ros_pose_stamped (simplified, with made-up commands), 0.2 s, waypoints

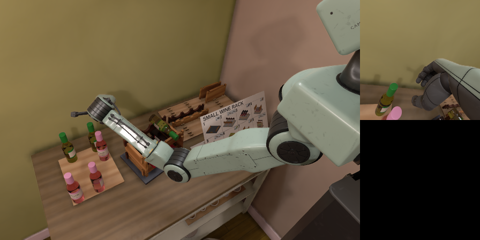R 701 375 251, 25 3 -97, 91 -34 23, 38, tips 19 28 149, 30 84 150, 8 85 150, -13 48 80. Base. Camera -141 429 1012, 63 -34 -70, -42 -91 6
pose: {position: {x: 0.7013, y: 0.3749, z: 0.2513}, orientation: {x: 0.810, y: 0.572, z: 0.113, w: 0.060}}
gripper: {position: 0.0380}
thumb: {thumb_x: 0.0194, thumb_y: 0.0277, thumb_z: 0.1487}
index: {index_x: 0.0304, index_y: 0.0845, index_z: 0.1500}
middle: {middle_x: 0.0084, middle_y: 0.0850, middle_z: 0.1498}
ring: {ring_x: -0.0133, ring_y: 0.0483, ring_z: 0.0798}
base: {forward: 0.0000, left: 0.0000, turn_left: 0.000}

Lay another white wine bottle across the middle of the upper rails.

pose: {position: {x: 0.7223, y: 0.4202, z: 0.2463}, orientation: {x: 0.907, y: 0.398, z: 0.139, w: -0.008}}
gripper: {position: 0.0378}
thumb: {thumb_x: 0.0194, thumb_y: 0.0274, thumb_z: 0.1487}
index: {index_x: 0.0304, index_y: 0.0846, index_z: 0.1500}
middle: {middle_x: 0.0083, middle_y: 0.0844, middle_z: 0.1501}
ring: {ring_x: -0.0133, ring_y: 0.0483, ring_z: 0.0806}
